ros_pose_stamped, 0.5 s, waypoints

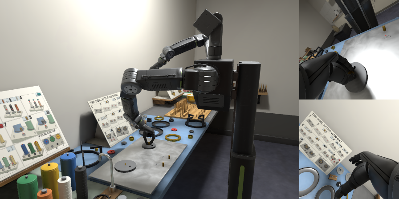R 480 -305 368, 0 0 -100, 100 0 0, 81, tips 13 -10 103, 18 89 104, 3 89 105, -11 90 102, -24 88 86. L 389 29 36, 0 -1 -100, 79 61 -1, 6, tips 16 -29 104, 19 -47 105, 5 -48 105, -8 -35 48, -18 -34 44. Base. Camera -52 1158 555, 35 -91 -21, -93 -36 0
right_pose: {position: {x: 0.4801, y: -0.3046, z: 0.3679}, orientation: {x: -0.707, y: -0.707, z: 0.001, w: 0.001}}
right_gripper: {position: 0.0806}
right_thumb: {thumb_x: 0.0125, thumb_y: -0.0103, thumb_z: 0.1033}
right_index: {index_x: 0.0177, index_y: 0.0890, index_z: 0.1043}
right_middle: {middle_x: 0.0033, middle_y: 0.0895, middle_z: 0.1053}
right_ring: {ring_x: -0.0106, ring_y: 0.0899, ring_z: 0.1022}
right_little: {little_x: -0.0237, little_y: 0.0878, little_z: 0.0858}
left_pose: {position: {x: 0.3895, y: 0.0292, z: 0.0365}, orientation: {x: 0.441, y: 0.898, z: -0.005, w: 0.002}}
left_gripper: {position: 0.0058}
left_thumb: {thumb_x: 0.0161, thumb_y: -0.0288, thumb_z: 0.1045}
left_index: {index_x: 0.0194, index_y: -0.0466, index_z: 0.1045}
left_middle: {middle_x: 0.0045, middle_y: -0.0478, middle_z: 0.1047}
left_ring: {ring_x: -0.0085, ring_y: -0.0347, ring_z: 0.0482}
left_little: {little_x: -0.0178, little_y: -0.0337, little_z: 0.0436}
base: {forward: 0.0000, left: 0.0000, turn_left: 0.000}

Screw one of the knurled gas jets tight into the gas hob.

right_pose: {position: {x: 0.4794, y: -0.3058, z: 0.3676}, orientation: {x: -0.707, y: -0.707, z: 0.000, w: 0.001}}
left_pose: {position: {x: 0.3906, y: 0.0288, z: 0.0368}, orientation: {x: 0.569, y: 0.822, z: 0.001, w: -0.001}}
left_gripper: {position: 0.0000}
left_thumb: {thumb_x: 0.0100, thumb_y: -0.0488, thumb_z: 0.0965}
left_index: {index_x: 0.0190, index_y: -0.0417, index_z: 0.1030}
left_middle: {middle_x: 0.0046, middle_y: -0.0419, middle_z: 0.1021}
left_ring: {ring_x: -0.0089, ring_y: -0.0350, ring_z: 0.0478}
left_little: {little_x: -0.0175, little_y: -0.0339, little_z: 0.0431}
